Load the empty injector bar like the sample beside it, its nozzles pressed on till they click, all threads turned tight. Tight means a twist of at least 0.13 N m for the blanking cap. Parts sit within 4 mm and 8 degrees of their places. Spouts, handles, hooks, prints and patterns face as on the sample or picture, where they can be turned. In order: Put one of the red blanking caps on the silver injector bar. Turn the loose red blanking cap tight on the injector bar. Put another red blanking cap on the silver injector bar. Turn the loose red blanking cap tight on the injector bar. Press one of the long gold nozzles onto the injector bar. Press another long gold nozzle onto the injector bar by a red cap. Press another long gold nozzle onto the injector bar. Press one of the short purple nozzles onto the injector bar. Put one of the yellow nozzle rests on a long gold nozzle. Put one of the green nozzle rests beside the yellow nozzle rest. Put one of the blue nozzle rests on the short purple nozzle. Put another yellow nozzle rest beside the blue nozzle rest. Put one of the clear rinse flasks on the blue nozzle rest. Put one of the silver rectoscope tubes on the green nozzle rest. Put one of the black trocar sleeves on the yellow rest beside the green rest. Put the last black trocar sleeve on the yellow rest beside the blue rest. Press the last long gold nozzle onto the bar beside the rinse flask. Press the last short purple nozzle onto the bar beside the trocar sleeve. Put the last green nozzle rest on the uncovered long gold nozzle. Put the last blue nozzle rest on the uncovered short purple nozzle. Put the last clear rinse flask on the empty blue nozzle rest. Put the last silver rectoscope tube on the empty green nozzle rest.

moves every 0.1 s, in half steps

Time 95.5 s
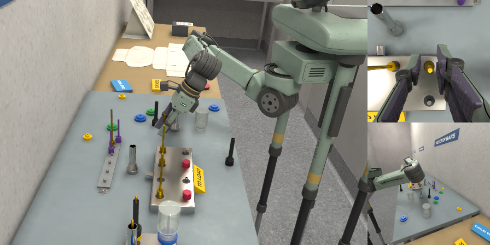C528 R495650516453588500499500600022e522608606

R482402509500508500500e513454490
R460416520500508500500e516464498
R438436531500508500500
R417460540500510500500
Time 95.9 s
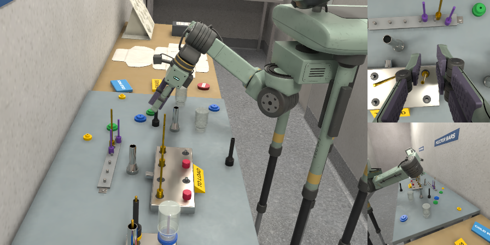C528 R487629520453588502505500600022e525601605

R410484543501510502500
R406502545501510502500e502510509
R410512543500510503500e502510509
R419532538500508503500
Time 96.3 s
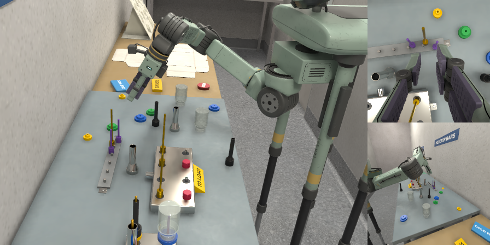C528 R468628530454588506513500599022e525603607

R432552533501508502500
R454564522501506502500
R474564512500504503500
R491554504
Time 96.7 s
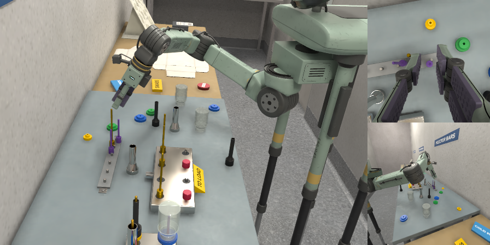C528 R457640535454588508517500599022e523610609

R497540502500502500500
R500522500
hold
hold
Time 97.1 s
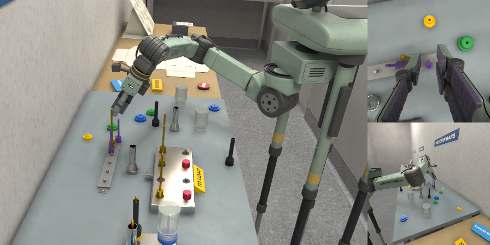C528 R457645535454588509518500598022e523613609

R500500500
R500504500
R500518500e502506506
R500536503e502510506
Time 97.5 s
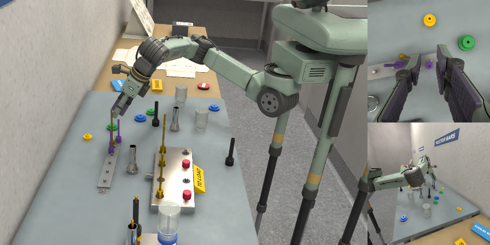C528 R457648535454588509518500598022e523613610

R500554503
R500562500
R500560500
R502552499
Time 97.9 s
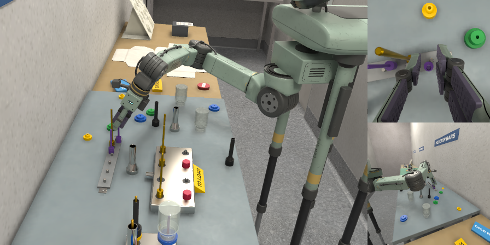C528 R457660535454588509518500598022e523619611

R500538500
R500526500
R500512500
hold
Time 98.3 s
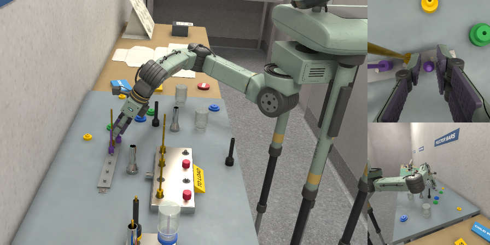C528 R457665535454588509518500598022e522622612

R500500500
hold
R500500500500500500478
hold
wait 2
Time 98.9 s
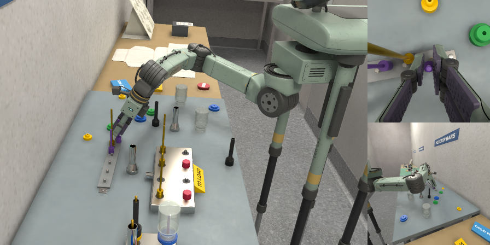C528 R457665535454588509518500598008e522622612

hold
hold
hold
hold
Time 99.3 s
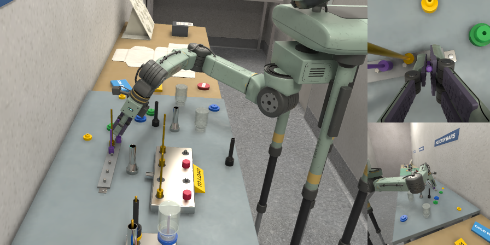C528 R457665535454588509518500598004e522622612

hold
hold
R500476500e503484500
R500450500e503472498
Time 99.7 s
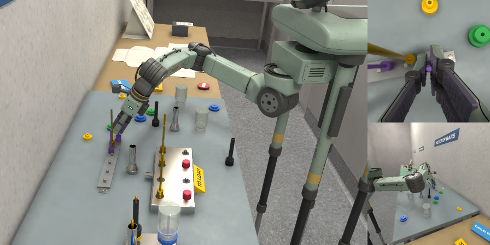C528 R457661535453588509518500598004e522621612

R500422500e504462495
R502408499500498500500e504454489
R502396496500496500500e506448488
R507394490500494500500e504448482
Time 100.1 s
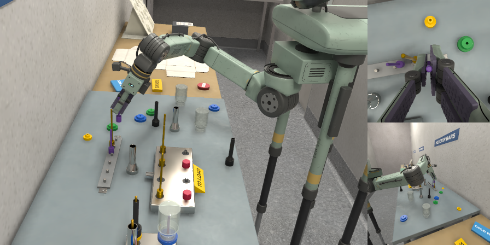C528 R457642535453588507516500599004e523612610

R522408469500494500500e497452472
R536422448500494500500e491454462
R547452430500496500500e486462455
R558474417500494500500e483470450
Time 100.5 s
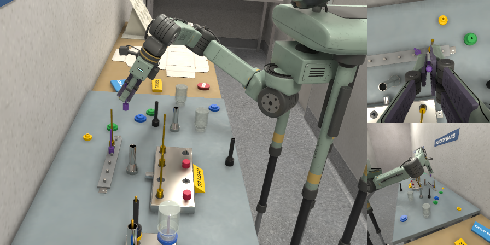C528 R466627523453588505512500599004e522602602

R560492413500494500500e480476447
R563498410500494500500e478480444
R561500412500494500500e479480438
R561502412499492498500e482480436
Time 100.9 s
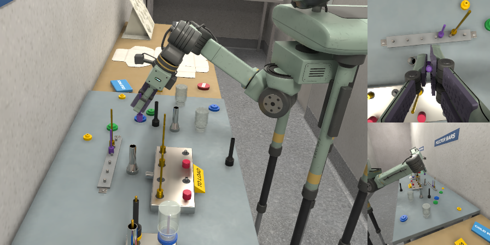C528 R479627504453588504507500600004e518597590

R563502410499492498500
R562506413500494500500
R559524416500494500500
R552546423499494498500e485500436
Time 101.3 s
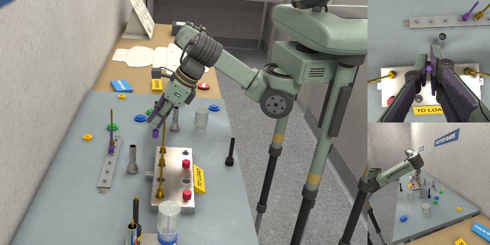C528 R492630485453588502503500600004e514594575

R536572445499494498500e484516459
R520588470497494500500e483530480
R510590487
R503576498500496500500
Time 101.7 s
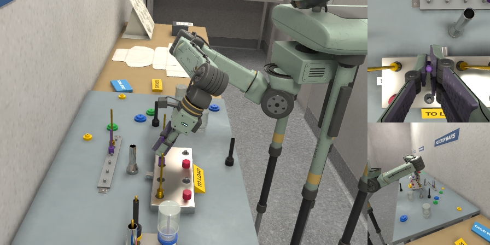C528 R496648479453588499500501600004e510599569

R500558500
R500542500
R500522500
R500506500
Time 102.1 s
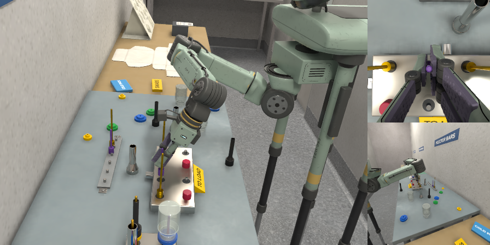C528 R496655479453588499499500600004e508604569

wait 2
R501502502
R501504502502500499500
R500506500
R500508500
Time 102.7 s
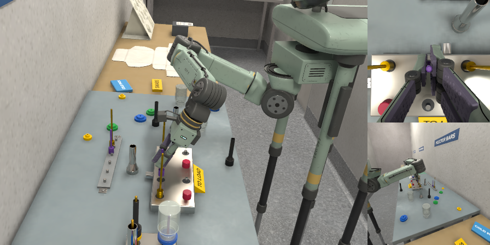C528 R496656479453588500499499600004e508604568

R500508500
R500508500
R500508500
R500510500
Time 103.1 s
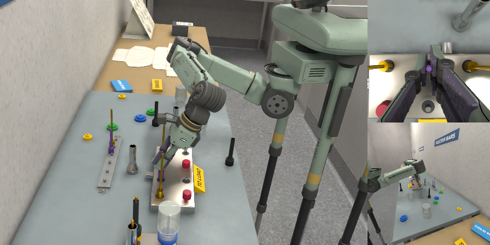C528 R496658479453588500499499600004e508605568

hold
hold
hold
R500508500
R500512500502500499500
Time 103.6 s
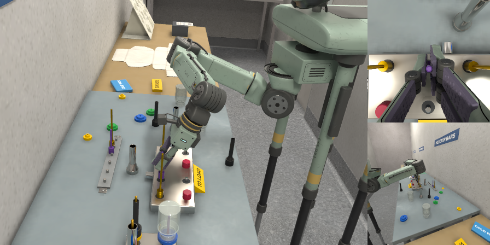C528 R496658479453588500499499600004e508605568

R500518500e499502498
R500524500500500497500e499504498
R498532501501500494500
R497540500
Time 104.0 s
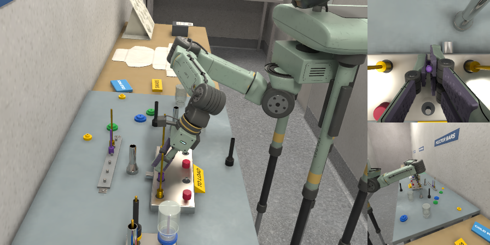C528 R496660479453588500499499600004e508605568

R497538500
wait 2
R498534501
R498534501499500496500
hold
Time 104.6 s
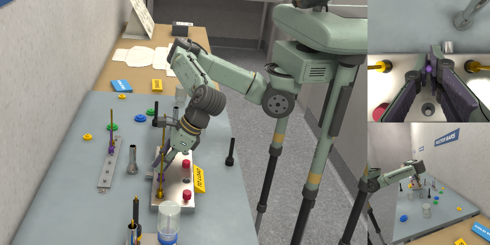C528 R496660479453588500499499600004e507606568

hold
R500520500502500496500
R500508500502500499500
R500502500
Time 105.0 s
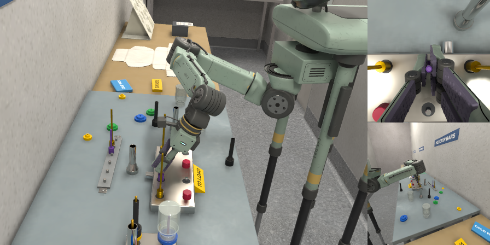C528 R496660479453588500499499600004e508606568

R500498500
hold
R500498500500500500500
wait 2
R500498500500500500516
R500500500
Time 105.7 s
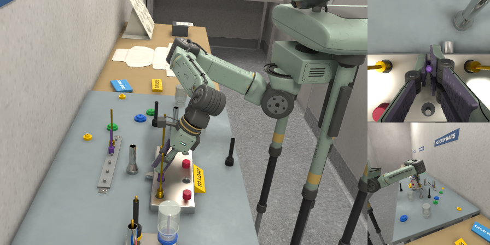C528 R496660479453588500499499600004e508606568

hold
hold
hold
hold
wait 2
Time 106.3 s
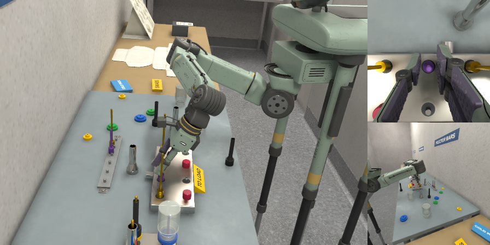C528 R496660479453588500499499600022e508606568

R500476500
R496450501e510474503
R475434506500504500500e513470508
R448434511500508497500e512476509
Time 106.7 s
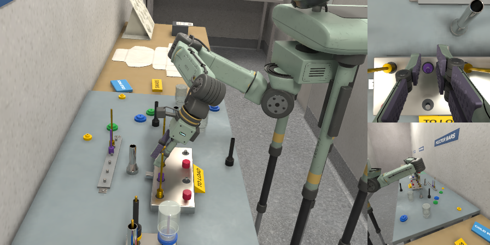C528 R494651480453588501500499600022e509601569

R421450514500512497500
R402470519500514497500
R392488523499514498500
R391496524499516498520e496510501
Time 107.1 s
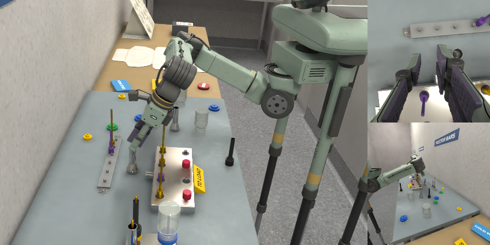C528 R474644484456590505509499600022e509602570

R394500532499518498500e498506497
R396500541499518498500e496508498
R402500553498520497500e496512505
R409500566498520497500e498508511
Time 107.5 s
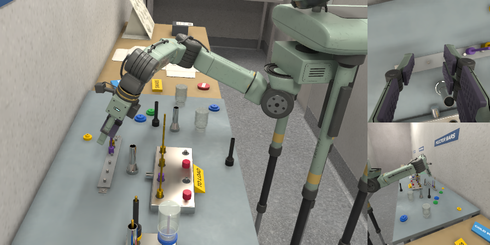C528 R453643492460591510523499597042e509603570

R422502579499520498500
R434502592499520498500
R450502597498520497500
R458502604498518497500e509506548
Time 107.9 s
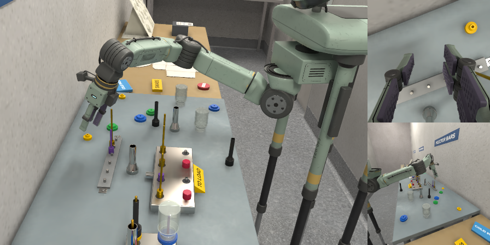C528 R438644511464592514537500593042e509606576

R464510605499518498500e514502552
R470522600499518498500e513508550
R474542595500516497500e509522548
R476560581499514496500e507532542
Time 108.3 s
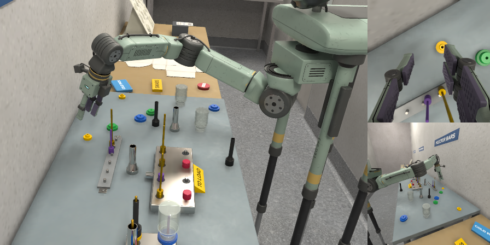C528 R432647530467593517547500588042e512608587

R482568553499510498500e503534530
R491568532500508500500e498536521
R498558514500506500500e497528512
R499544506e498518507
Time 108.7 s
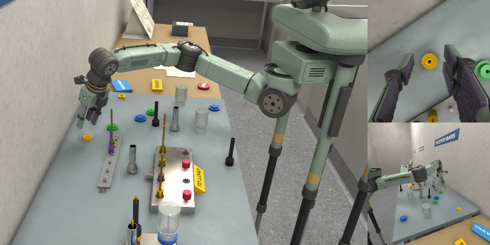C528 R429662541470594519554500584042e512615592

R500522500
R500506500
hold
hold
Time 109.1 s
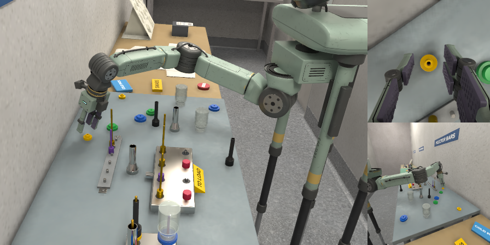C528 R429665541470594519554500584042e512616593

R502518499
R503536498500502500500
R502538499
R502528499
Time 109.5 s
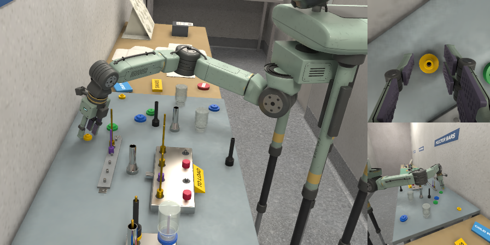C528 R429671541471594519555500584042e511619593

R500514500
R500506500
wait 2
R500502500500500500460
R500502500500500500460
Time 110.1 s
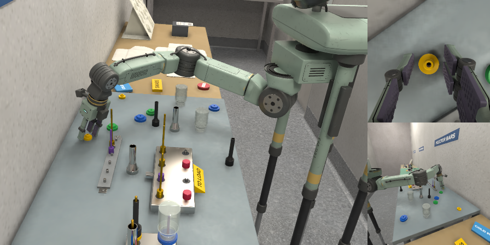C528 R430672541471594519555500584041e511620593

R500502500500500500460
hold
hold
hold
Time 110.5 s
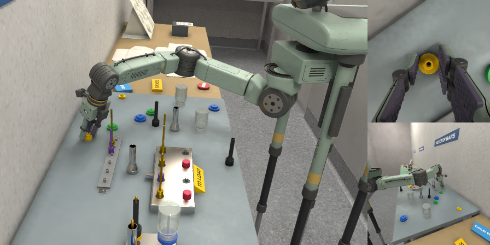C528 R430672541471594520555500584028e511620593

hold
hold
hold
hold
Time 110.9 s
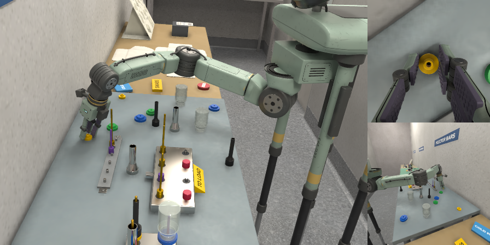C528 R430672541471594520555500584027e511620593

R499480498500498500500
R499454498500496500500
R502426499500492500500e508462497
R507412500500488500500e513452500
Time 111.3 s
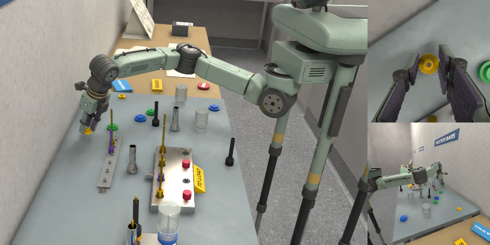C528 R430664541470594518552500585027e512616593

R515404496500484500500e515452504
R521402492500482500500e515456504
R535408486500480500500e518458507
R550416483499478498500e520462513
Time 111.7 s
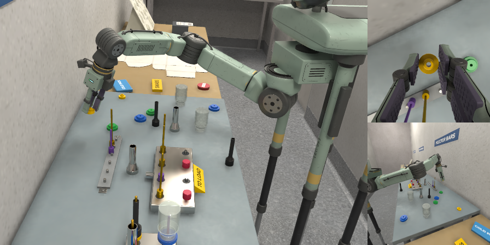C528 R434644539468594514541500591027e515607594

R565426476499476498500e524464519
R577442472502478499500
R584460469502478499500
R592470466500476497500
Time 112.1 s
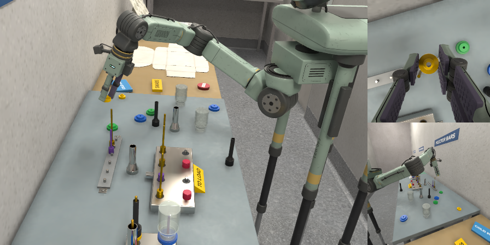C528 R450630533465593509524500597027e521600599

R595484466499476498500e522488526
R596494465499478498500
R595498466499480498500
R590502467500482497500
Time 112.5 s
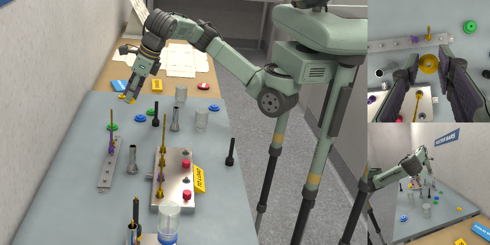C528 R470628526464593503508500600027e525599604

R581502472500486497500e508494507
R566502475500490497500e507490502
R548504481499494498500
R535506486
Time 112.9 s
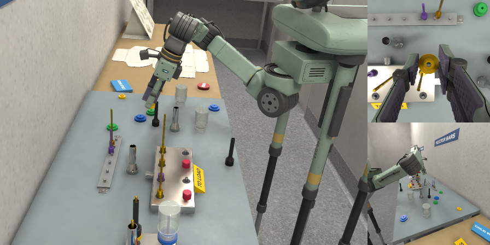C528 R485628521465593500500500600027e526597605

R518504494
hold
hold
hold
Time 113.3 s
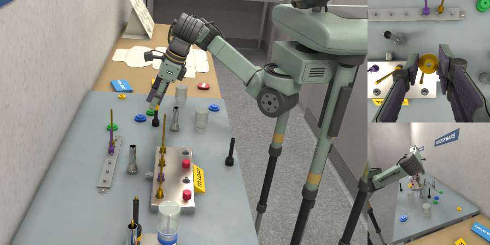C528 R487628520465594500500500600027e526598605

R514502495500498500500
R526504491
R530504487
R530504487
